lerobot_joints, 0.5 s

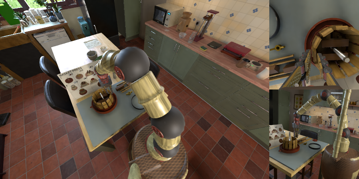R joints -23 17 25 90 0 48 -161, 572 233 184, 0 0 -100, -7 100 0, 19. Torso joints 356. Base. Camera 47 172 911, 53 -19 -82, -33 -94 0
{"j1.pos": -23.2, "j2.pos": 17.4, "j3.pos": 25.1, "j4.pos": 89.7, "j5.pos": -0.2, "j6.pos": 47.6, "j7.pos": -160.9, "grip.pos": 14, "t1.pos": 355.9, "forward.pos": 0.0, "left.pos": 0.0, "turn_left.pos": 0.0}

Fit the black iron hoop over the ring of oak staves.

{"j1.pos": -18.4, "j2.pos": 9.9, "j3.pos": 27.2, "j4.pos": 97.7, "j5.pos": -0.2, "j6.pos": 44.9, "j7.pos": -160.5, "grip.pos": 21, "t1.pos": 356.0, "forward.pos": 0.0, "left.pos": 0.1, "turn_left.pos": 0.0}
